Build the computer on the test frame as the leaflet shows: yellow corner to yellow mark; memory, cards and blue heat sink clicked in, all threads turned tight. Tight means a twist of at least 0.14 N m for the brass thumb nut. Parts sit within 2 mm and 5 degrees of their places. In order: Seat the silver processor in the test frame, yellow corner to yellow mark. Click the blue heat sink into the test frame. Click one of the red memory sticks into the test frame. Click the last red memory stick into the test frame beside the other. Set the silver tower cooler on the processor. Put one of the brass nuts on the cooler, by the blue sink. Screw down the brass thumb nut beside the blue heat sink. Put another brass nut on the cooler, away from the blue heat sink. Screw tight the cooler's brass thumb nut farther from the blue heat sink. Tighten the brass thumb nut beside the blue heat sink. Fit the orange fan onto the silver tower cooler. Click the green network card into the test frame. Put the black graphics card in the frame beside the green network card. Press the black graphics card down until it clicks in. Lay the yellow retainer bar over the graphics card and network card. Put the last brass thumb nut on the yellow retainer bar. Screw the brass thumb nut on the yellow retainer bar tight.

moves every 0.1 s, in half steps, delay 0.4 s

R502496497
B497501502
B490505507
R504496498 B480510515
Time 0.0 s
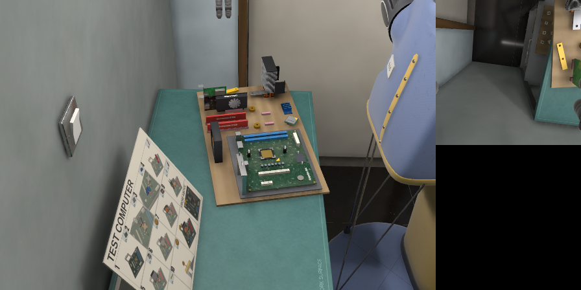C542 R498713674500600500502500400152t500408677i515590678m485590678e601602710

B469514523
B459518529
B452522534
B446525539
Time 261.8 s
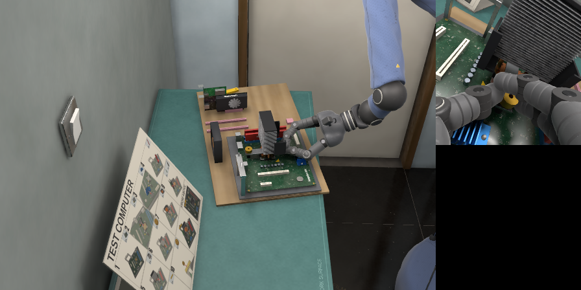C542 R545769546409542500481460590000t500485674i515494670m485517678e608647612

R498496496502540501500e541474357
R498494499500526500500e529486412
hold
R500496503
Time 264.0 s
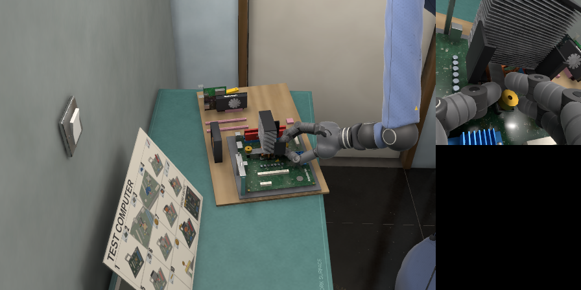C542 R545769546416542535517460590013t500480675i515509674m485522678e615640569

hold
hold
R503498502500484500500
R504498505500468500500
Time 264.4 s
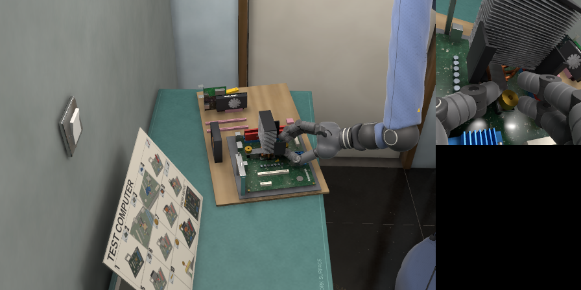C542 R545769546416541535517460590020t500478676i515520678m485521678e619637563

R504498508500460500500
R505498506500460500500
R505498504500460500500
R505496504500460500500e501492646
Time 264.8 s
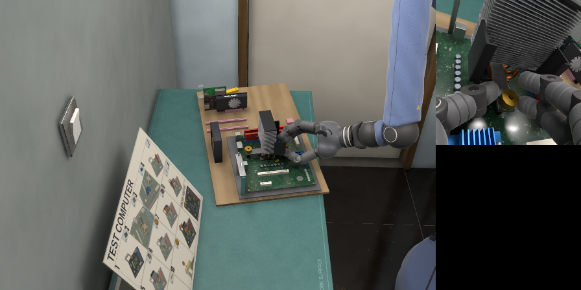C542 R545769547413542526507459591020t500478676i515521678m485521678e619635569

R505496504500466500500e504496648
R504496501500470500500e503510657
R502498501498474499500
R503498502498474499500
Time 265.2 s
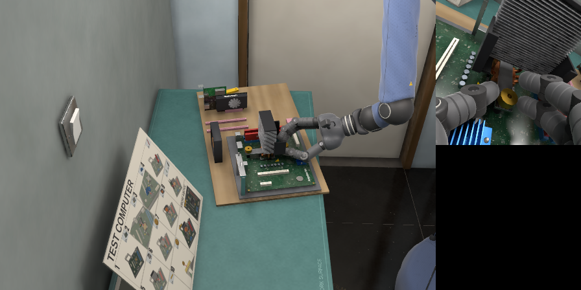C542 R545769547409542500482459589020t500478676i515521678m485521678e618633593

R504496501498474499500
R504496501500474500500
R503494500500476500500
hold
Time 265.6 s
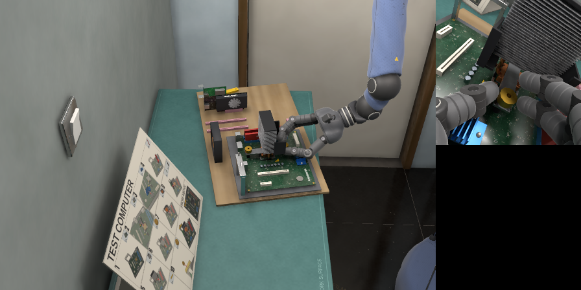C542 R545769548411542484465459584021t500478677i515521678m485521678e619636624

hold
hold
hold
R501498498499498502500t500505500i500495500m500495500e499526536
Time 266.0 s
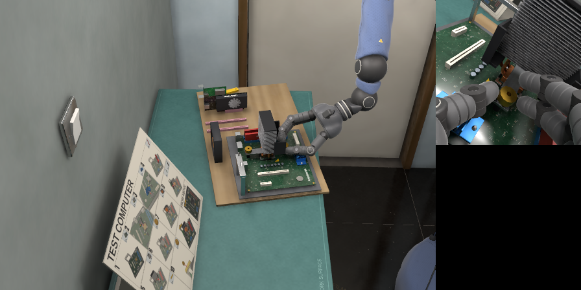C542 R546769548414542472454459579021t500478677i515521678m485521678e622644646

Re496536544
Rt500505500i500495500m500495500
Rt500499500i500494500m500499500
Ri500495500
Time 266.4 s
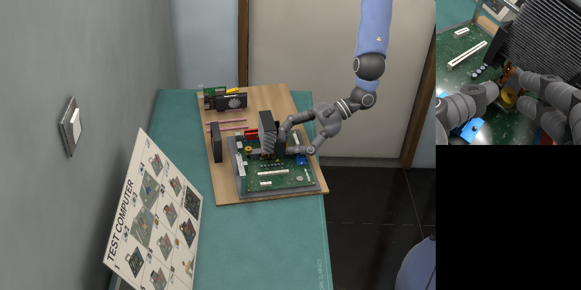C542 R546769548414542471453459578021t500478677i515521678m485521678e623645650

Ri500494500
Ri500494500
Rt500502499i500499499m500498499
Rt500512495i500493496m500490496
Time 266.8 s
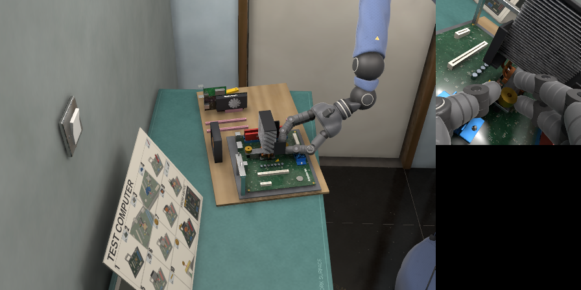C542 R546769548414541470453459578014t500479677i515513678m485518679e622649655

Rt500518492i500489494m500485494
R502498497500510500500t500517493e485498472
R501498496500520500500t500517493i500493497m500484494e470488429
R500498493500524500500t500518492i500495498m500482493
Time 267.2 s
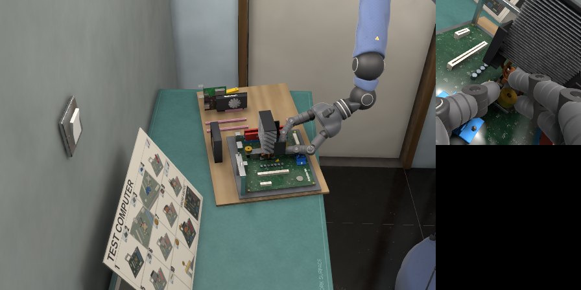C542 R546769548414541470453459578010t500481676i515508677m485517678e622649655

R502496494502526501500t500519492i500495498m500479492
R501496496502526501500t500522490i500493497m500476490
R498496496502526501500t500525487i500492495m500473487
R498496499500530500500t500528485i500489494m500469485
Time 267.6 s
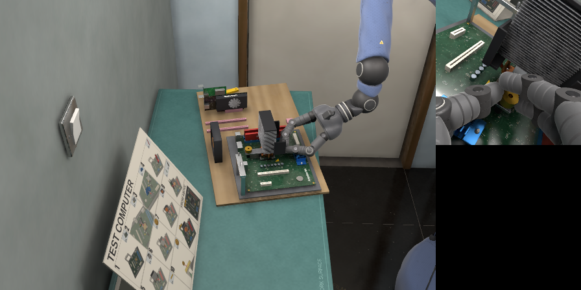C542 R546769547412541478461460583002t500484675i515498673m485518678e618646641

R498496496502534501500t500530483i500489493m500468484
R498496496502536501500i500489494m500467484
R498496496502538501500t500530483
R497496498502542501500
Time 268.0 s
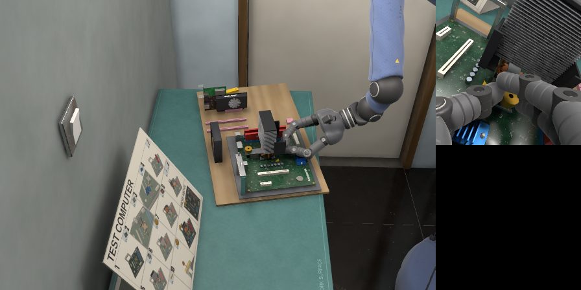C542 R546769547409542494476460588000t500485675i515495671m485518678e615638610

R497496498502542501500e511506375
R497496498502540501500e530496373
R498496499502526501500e525496414
hold
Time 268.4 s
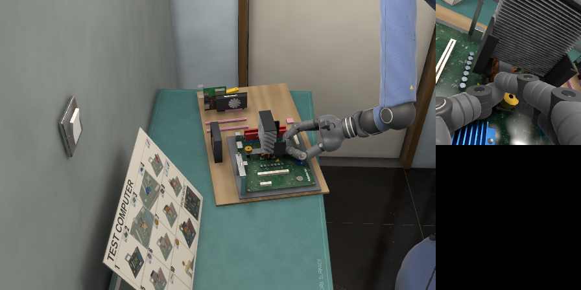C542 R545769547411542518500460592000t500485675i515494671m485518678e615638581

hold
hold
R502498501500500500500
hold
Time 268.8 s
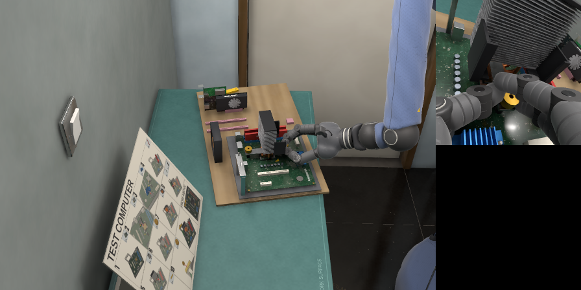C542 R545769546416541534516459590000t500485674i515494671m485518679e619637564

Rt500529484m500466482
hold
R501498498
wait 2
Rt500528484i500491494
Rt500520490i500494496m500475489
Rt500505498i500499499m500492498
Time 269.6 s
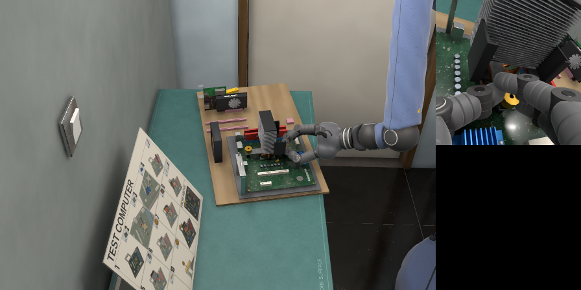C542 R545769546416541534516459590000t500485674i515494671m485518679e619637563

Rt500498500i500502500m500501500
Rt500496500i500504500m500502500
Rt500495500i500505501m500503500
Rt500495500i500507501m500504499
Rt500495501i500518505m500502499
Rt500498501i500519505m500499499
R503496500i500516505
